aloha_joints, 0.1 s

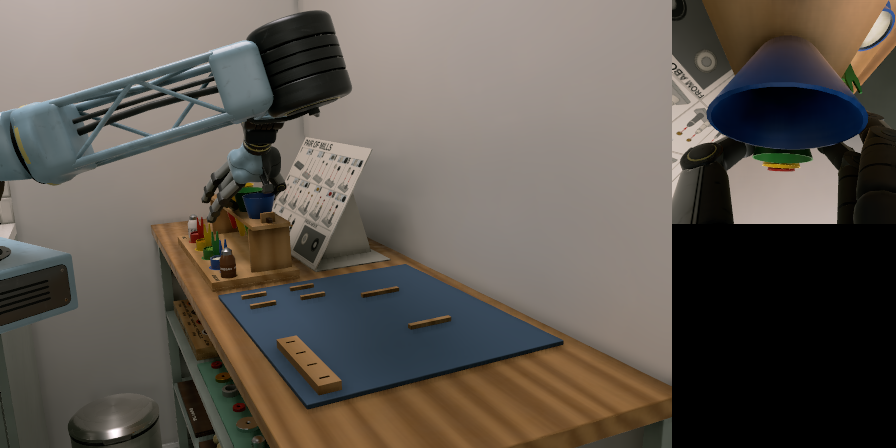R joints 54 74 85 111 -75 42 -95, 766 134 148, 33 53 -78, -86 52 -1, 50, tips 0 -38 175, 30 94 176, 0 35 177, -30 94 176. Torso joints 525. Base. Camera -261 -901 411, 78 59 -22, 60 -80 -4
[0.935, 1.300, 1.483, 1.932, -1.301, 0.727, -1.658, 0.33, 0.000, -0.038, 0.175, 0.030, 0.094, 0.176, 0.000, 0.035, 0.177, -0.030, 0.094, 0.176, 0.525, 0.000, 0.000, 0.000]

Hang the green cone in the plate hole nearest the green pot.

[0.931, 1.305, 1.467, 1.931, -1.315, 0.721, -1.655, 0.23, 0.000, -0.027, 0.173, 0.030, 0.094, 0.176, 0.000, 0.018, 0.174, -0.030, 0.094, 0.176, 0.525, 0.000, 0.000, 0.000]
